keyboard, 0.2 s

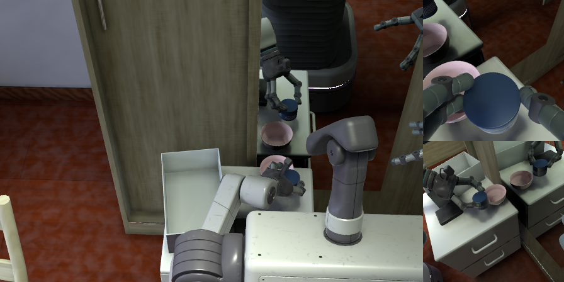R 456 1408 1117, -76 55 34, 50 17 85, 126, tips 0 -75 146, 12 74 147, -12 74 147. L 178 1618 1172, 43 63 65, 76 14 -64, 46, tips 0 33 146, 12 -27 146, -12 -35 147. Camera 1724, -2 78 63, 100 3 0

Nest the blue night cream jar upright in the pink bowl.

L> a15 r5 w37 q4 x14 index 0 -2 0 middle 0 -1 0
